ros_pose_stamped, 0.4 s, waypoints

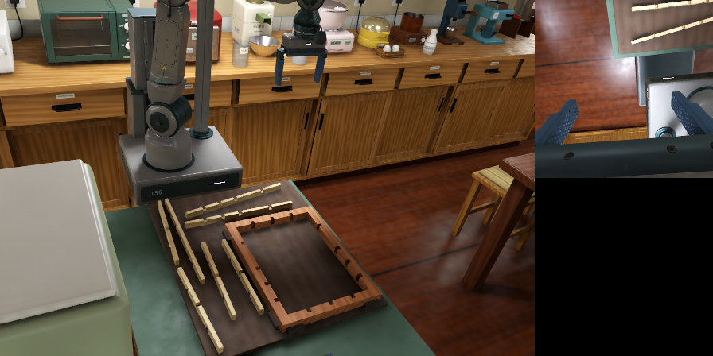R 280 302 1146, 0 0 -100, 0 -100 0, 110. Base. Camera 1312 -316 1627, -72 40 -56, 41 91 12
pose: {position: {x: 0.2796, y: 0.3024, z: 1.1459}, orientation: {x: 1.000, y: 0.000, z: 0.000, w: 0.000}}
gripper: {position: 0.1100}
base: {forward: 0.0000, left: 0.0000, turn_left: 0.000}

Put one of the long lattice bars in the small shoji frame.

pose: {position: {x: 0.2952, y: 0.2636, z: 1.1273}, orientation: {x: 0.996, y: -0.090, z: 0.000, w: 0.001}}
base: {forward: -0.0001, left: 0.0000, turn_left: 0.001}
